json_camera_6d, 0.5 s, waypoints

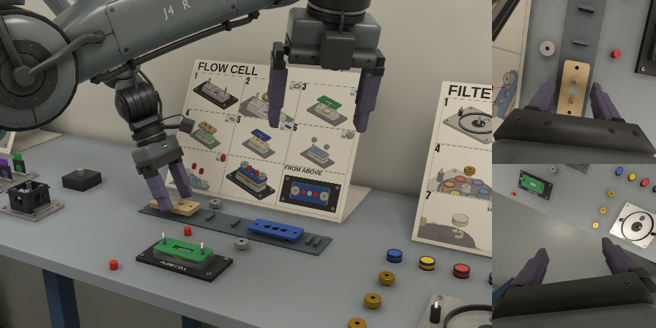R 86 -57 701, -9 85 52, 99 5 9, 94. L -143 69 1192, 36 92 15, -49 32 -81, 60. Base. Camera 521, -3 -93 -36
{"right": {"position": [0.086, -0.057, 0.701], "rotation": [-0.054, -0.526, 0.848, 0.995, 0.048, 0.092], "gripper": 0.094}, "left": {"position": [-0.143, 0.069, 1.192], "rotation": [0.797, -0.213, -0.566, -0.489, 0.323, -0.810], "gripper": 0.060}, "base": [0.000, 0.000, 0.000]}

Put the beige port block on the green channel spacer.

{"right": {"position": [0.086, -0.057, 0.701], "rotation": [-0.054, -0.527, 0.848, 0.995, 0.048, 0.093], "gripper": 0.094}, "left": {"position": [-0.143, 0.056, 1.186], "rotation": [0.797, -0.211, -0.565, -0.488, 0.325, -0.810], "gripper": 0.038}, "base": [0.000, 0.000, 0.000]}
